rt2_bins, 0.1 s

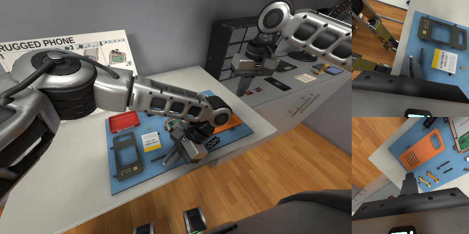R 407 -328 140, 0 0 -100, 24 97 0, 0. L 278 -38 27, -12 63 -77, 98 18 0, 6. Base. Head -15 47. Camera 117 -20 405, 65 -17 -74, -26 -97 0

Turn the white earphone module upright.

0 128 128 128 128 128 128 255 128 128 128 128 128 128 241 128 128 128 128 128
